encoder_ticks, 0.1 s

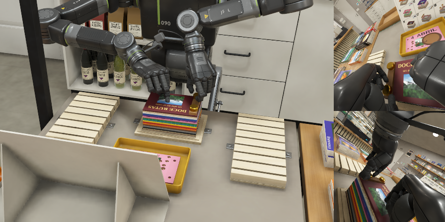R joints 87 36 -90 118 -160 36 -116, 499 60 883, 36 43 -83, 52 64 56, 0, tips 21 44 80, 17 48 124, 6 43 74, -10 40 66, -23 39 60. L joints 126 31 -115 122 72 -89 122, 469 141 884, 0 0 -100, -84 -55 0, 19, tips 17 -23 107, 17 -70 108, 6 -44 74, -10 -40 66, -22 -39 60. Torso joints 182. Camera 1547 304 1531, -82 -19 -54, -24 97 2
3041,2452,1029,3390,222,2458,733,0,21,44,80,17,48,124,6,43,74,-10,40,66,-23,39,60,3483,2406,743,3431,2870,1038,3433,19,17,-23,107,17,-70,108,6,-44,74,-10,-40,66,-22,-39,60,182

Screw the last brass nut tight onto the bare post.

3029,2445,1015,3377,220,2461,729,0,21,44,81,20,32,117,6,44,74,-10,40,67,-23,39,60,3484,2412,742,3435,2869,1036,3434,18,17,-23,107,17,-70,108,6,-43,74,-10,-40,66,-21,-39,60,181
